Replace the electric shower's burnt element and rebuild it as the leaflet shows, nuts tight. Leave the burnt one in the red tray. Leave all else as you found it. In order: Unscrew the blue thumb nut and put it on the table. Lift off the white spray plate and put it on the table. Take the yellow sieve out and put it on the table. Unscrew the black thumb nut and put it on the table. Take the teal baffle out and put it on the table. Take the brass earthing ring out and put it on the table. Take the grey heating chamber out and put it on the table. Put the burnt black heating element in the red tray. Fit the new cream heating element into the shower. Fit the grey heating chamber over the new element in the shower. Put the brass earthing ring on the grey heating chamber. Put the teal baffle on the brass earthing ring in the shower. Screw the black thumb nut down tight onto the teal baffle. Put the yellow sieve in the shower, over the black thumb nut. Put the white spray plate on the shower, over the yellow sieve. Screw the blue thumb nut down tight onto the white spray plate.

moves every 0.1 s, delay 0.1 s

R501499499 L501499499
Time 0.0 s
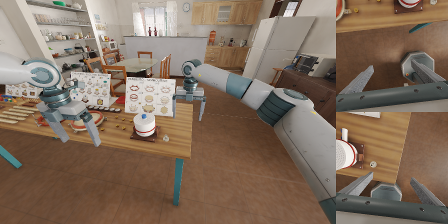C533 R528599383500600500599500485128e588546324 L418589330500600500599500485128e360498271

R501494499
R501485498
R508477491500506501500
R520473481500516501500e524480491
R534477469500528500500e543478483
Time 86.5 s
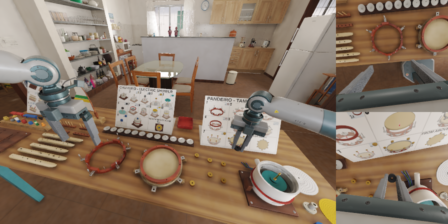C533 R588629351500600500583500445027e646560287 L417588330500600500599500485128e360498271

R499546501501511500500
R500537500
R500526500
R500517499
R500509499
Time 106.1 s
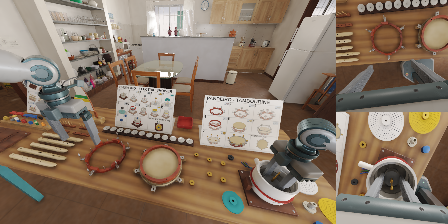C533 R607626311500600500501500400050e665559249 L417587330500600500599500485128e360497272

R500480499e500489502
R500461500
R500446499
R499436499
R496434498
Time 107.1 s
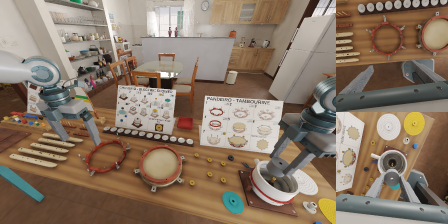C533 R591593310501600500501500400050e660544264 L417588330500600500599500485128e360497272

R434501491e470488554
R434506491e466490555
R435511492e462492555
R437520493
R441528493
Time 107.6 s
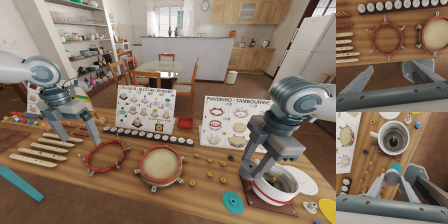C533 R563597306501600500501500400050e644539287 L417588330500600500599500485128e360497272

R449539494
R457547494
R468554495
R478556496e481539519 Le501500502
R487553497e489538510 Le501500502
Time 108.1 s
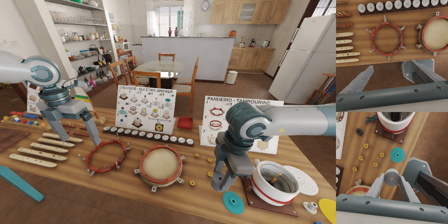C533 R546614305501600499501499400050e630551304 L417588330500600500599500485128e360497271

R494547498e495534504
R498539498
R500532499
R500523499
R500515499
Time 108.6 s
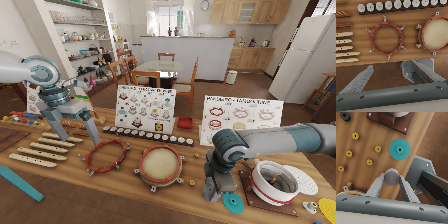C533 R544633304500600499501499400050e628564305 L417588330500600500599500485128e360498271

R500507499
R501503499
hold
hold
hold
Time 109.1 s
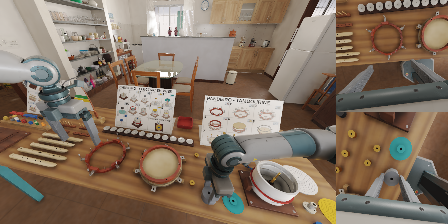C533 R544636304500600500501500400050e629565304 L417588330500600500599500485128e360498272

hold
hold
R501500499
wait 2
R501500499501500500510
R501500499501500500509
hold
R501499498500500500500
R501495498
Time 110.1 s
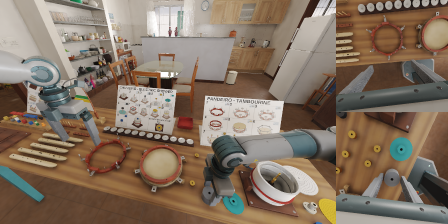C533 R544636304500600500501500400059e629565304 L417588330500600500599500485128e360497272

R501487499
R502472499
R504455500
R511444500e510457492
R521440501
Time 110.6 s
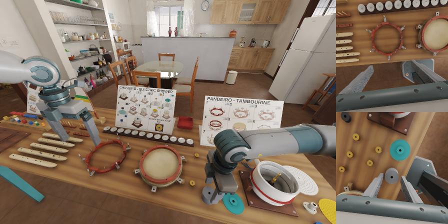C533 R545623304500600500501500400059e630556303 L417588330500600500599500485128e360497271

R534444502
R546452503
R556462504499500500468
R563473505
R567482505e543499440
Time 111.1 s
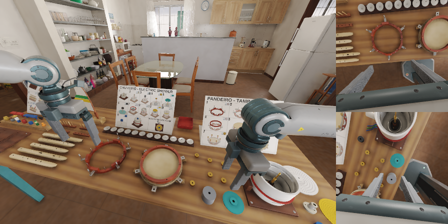C533 R562604306499600500501500400041e647545286 L417588330500600500599500485128e360497271

R569490505500500499500e540505439
R570495505e534507440
R570498506e529508442
R566502506
R559505505
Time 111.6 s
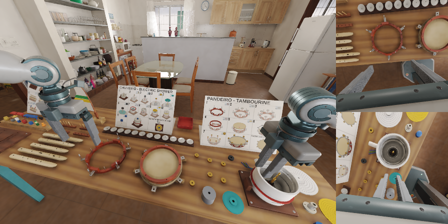C533 R594601310499600500501500400027e662547259 L417587330500600500599500485128e359497272

R546509503
R530511502
R516510501
R507506500
hold
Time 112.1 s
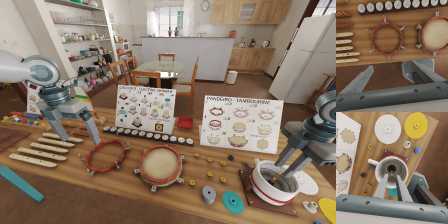C533 R607605311500600500501500400027e665550250 L417587330500600500599500485128e360497272

R500500499
hold
hold
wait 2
R498499499
hold
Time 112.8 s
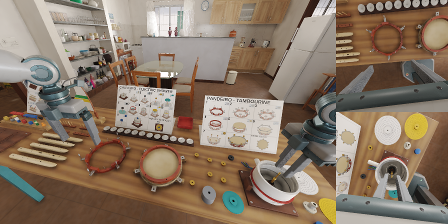C533 R607605311500600500501500400027e665550250 L417587330500600500599500485128e360497272

hold
hold
hold
R500505499
R500513499
R500526499
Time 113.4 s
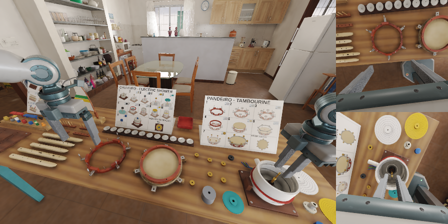C533 R607608311500600500501500400027e665551250 L417587330500600500599500485128e360497272

R500535500
R500539499
R500537499
R499532499
R499526499
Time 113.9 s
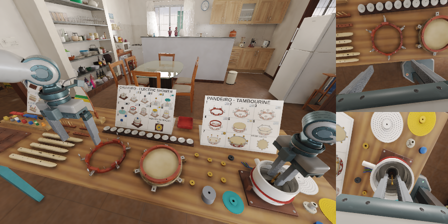C533 R607622311500600500501500400027e665557250 L417587330500600500599500485128e360497272

R500518499e500503500
R500512499
hold
hold
hold
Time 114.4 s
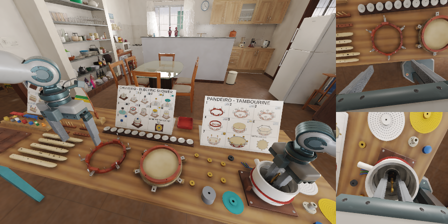C533 R607628311500600500501500400027e665558249 L417588330500600500599500485128e360498272

R500499499500500500473
hold
hold
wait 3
R499490499
R499479499
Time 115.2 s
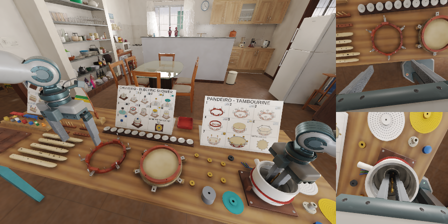C533 R607628311500600500501500400017e665558249 L417588330500600500599500485128e359498272

R500461499
R500447499
R500436499
R497434501500500500500
R483445511501500500500e492477524
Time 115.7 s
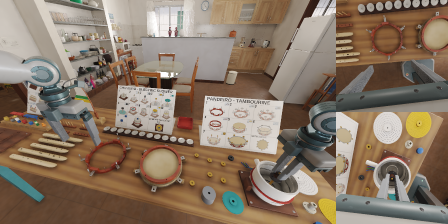C533 R606606311500600500501500400017e665551250 L417588330500600500599500485128e360497272

R466460522502500500500
R453477533503500500500
R446489539504500500500
R445496543505500500500
R446498545506500500500e465491558
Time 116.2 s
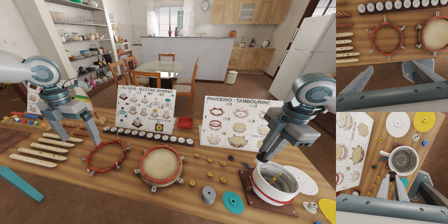C533 R588595325500600504501504400017e655545272 L417588330500600500599500485128e360497272

R448499547506500500500
R450499549506500500500
R452499551506500500500
R455500553505500500500
R457500555506500500500
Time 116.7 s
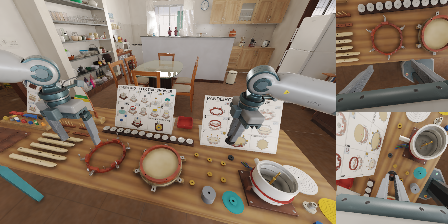C533 R567595346501599511501511401017e638542295 L417587330500600500599500485128e360497271

R459501557506500500500
R461502558506500500500
R464504560506500500500
R467506561506500500500
R470507562506500500500
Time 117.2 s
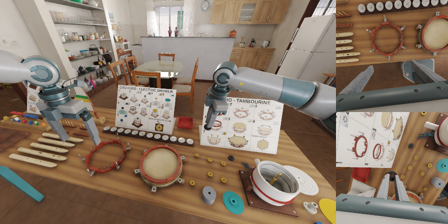C533 R548597374501598518501518402017e618542311 L417587330500600500599500485128e360497271

R473509563506500500500
R476512564506500500500
R478516564506500500500
R481520564506500500500
R484527561506500500500
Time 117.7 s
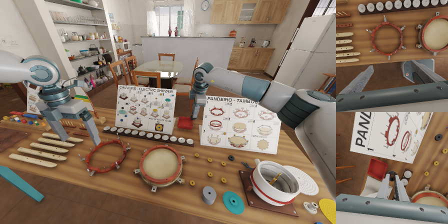C533 R538602399501597523501523403017e596546322 L417587330500600500599500485128e360497271

R487533557506500500500
R491539546
R496540533504500500500
R499534519
R502525509
